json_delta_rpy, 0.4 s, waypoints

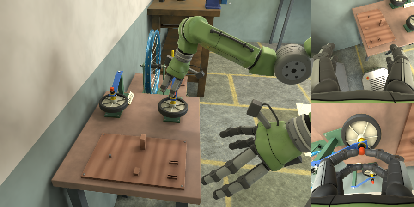R 499 -265 872, 30 -6 -95, 21 98 0, 12, tips 19 -15 132, 18 14 132, -18 7 129, -18 -7 128. L 341 134 957, 69 -17 -70, -28 -96 -5, 126, tips 18 74 147, 18 -74 147, -18 -74 147, -18 74 147. Base. Camera 420 490 1333, 14 -82 -56, -99 -17 -1

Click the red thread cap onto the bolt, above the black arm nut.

{"right": {"position": {"x": 0.6, "y": 0.0, "z": 0.1}, "rotation": {"roll": 0.1, "pitch": 0.2, "yaw": 0.6}, "grip": 0.32, "thumb": {"thumb_x": -1.0, "thumb_y": -14.5, "thumb_z": 0.3}, "index": {"index_x": 0.0, "index_y": 14.5, "index_z": -1.6}, "middle": {"middle_x": 0.0, "middle_y": 19.6, "middle_z": 1.8}, "ring": {"ring_x": 0.0, "ring_y": -20.0, "ring_z": 1.8}}, "left": {"position": {"x": -0.4, "y": 0.2, "z": 0.1}}, "base": {"forward": -0.3, "left": -0.7, "turn_left": 0.0}}
